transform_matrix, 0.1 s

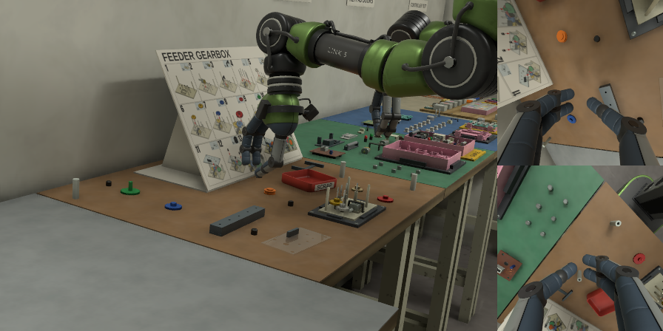R 403 -289 118, -1 0 -100, -71 70 0, 8, tips 0 -13 145, 12 12 147, -12 12 147. L 486 130 93, 38 -13 -92, -79 46 -40, 18, tips 0 18 146, 12 -17 146, -12 -17 147. Base. Camera -87 1169 391, 48 -84 -25, -86 -51 9
right matrix: -0.704 -0.710 -0.005 0.403 -0.710 0.704 -0.003 -0.289 0.006 0.002 -1.000 0.118; gripper: 0.008; thumb: 0.000 -0.013 0.145; index: 0.012 0.012 0.147; middle: -0.012 0.012 0.147
left matrix: -0.473 -0.794 0.381 0.486 -0.878 0.461 -0.129 0.130 -0.073 -0.395 -0.916 0.093; gripper: 0.018; thumb: 0.000 0.018 0.146; index: 0.012 -0.017 0.146; middle: -0.012 -0.017 0.147
base: 0.000 0.000 0.000

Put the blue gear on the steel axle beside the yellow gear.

right matrix: -0.704 -0.710 -0.006 0.403 -0.710 0.704 -0.003 -0.289 0.006 0.002 -1.000 0.118; index: 0.012 0.012 0.146; middle: -0.012 0.011 0.146
left matrix: -0.742 -0.629 0.233 0.515 -0.661 0.744 -0.098 0.152 -0.111 -0.227 -0.968 0.088
